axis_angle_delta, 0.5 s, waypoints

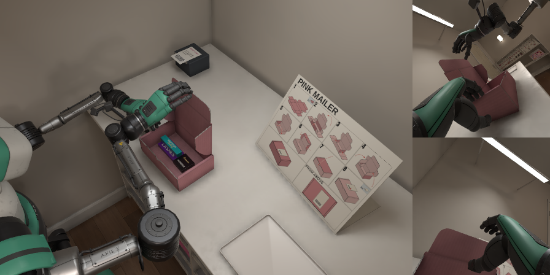R 631 77 1080, 89 13 -44, 45 -17 87, 76, tips 15 1 125, 21 92 126, 4 92 126, -13 93 122, -27 91 109. L 577 215 862, 23 -70 -68, -20 65 -74, 46, tips 15 -17 125, 21 -77 125, 4 -79 125, -12 -78 122, -27 -80 109. Base. Camera 227 -647 1820, 38 55 -75, 81 -59 -2

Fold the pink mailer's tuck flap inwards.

right position: 3.7 0.5 -2.6; rotation: 0.01 -0.97 -0.24 2.3; gripper: 6.9; thumb: 0.0 0.5 0.0; index: 0.0 -0.5 0.0; middle: 0.0 -0.5 0.0; ring: 0.0 -0.5 0.0; little: -0.1 -0.2 0.0
left position: 0.0 -0.1 -1.1; rotation: 0.74 0.67 -0.07 1.6; gripper: 3.1; thumb: 0.0 0.0 0.0; index: 0.0 0.5 0.0; middle: 0.1 1.1 -0.1; ring: 0.0 0.0 0.0; little: 0.0 0.0 0.0
base: 0.0 0.0 0.0
